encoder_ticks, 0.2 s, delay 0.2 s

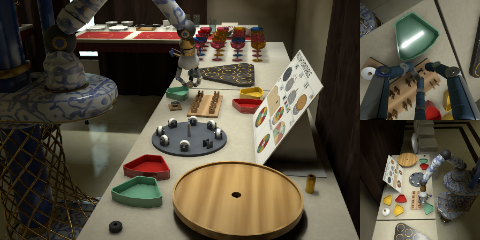R joints -24 39 4 104 29 32 -27, 476 295 81, 0 34 -94, 87 46 17, 31, tips 0 -25 146, 18 10 145, -22 14 146. Torso joints 514. Base. Camera 714 -1252 574, -17 90 -39, 98 17 -2
1776,2493,2092,3227,2384,2408,1737,31,0,-25,146,18,10,145,-22,14,146,514,0,0,2048

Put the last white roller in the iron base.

1772,2496,2085,3227,2393,2408,1728,16,0,-22,145,18,10,146,-19,10,145,546,0,0,2048
